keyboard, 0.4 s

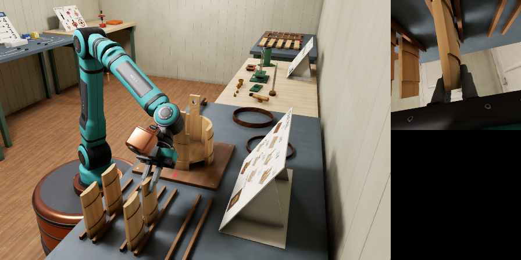R -126 560 738, -24 63 -74, 95 0 -31, 16. Base. Camera 1489, 1 45 89, 100 -2 0

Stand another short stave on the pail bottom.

> d7 r41 w12 e2 x16
